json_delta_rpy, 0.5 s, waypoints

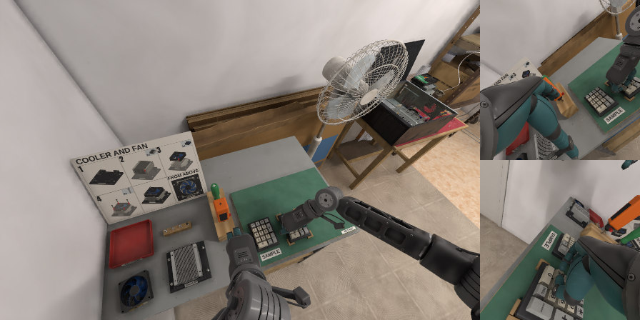R 400 -256 35, 1 -1 -100, -8 100 -1, 4, tips 17 33 107, 18 59 108, 7 45 63, -10 42 56. L 314 -52 248, 0 0 -100, -100 0 0, 96, tips 15 12 123, 21 -106 124, 4 -106 125, -13 -107 122. Base. Camera 231 -17 798, 57 -14 -81, -23 -97 0

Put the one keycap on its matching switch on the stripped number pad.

{"right": {"position": {"x": 0.1, "y": -0.2, "z": 0.1}, "grip": 0.12, "thumb": {"thumb_x": 0.0, "thumb_y": -5.2, "thumb_z": 0.6}, "index": {"index_x": -1.0, "index_y": 5.0, "index_z": 0.0}, "middle": {"middle_x": 0.0, "middle_y": -0.5, "middle_z": 2.5}, "ring": {"ring_x": 0.0, "ring_y": -0.5, "ring_z": 2.0}}}
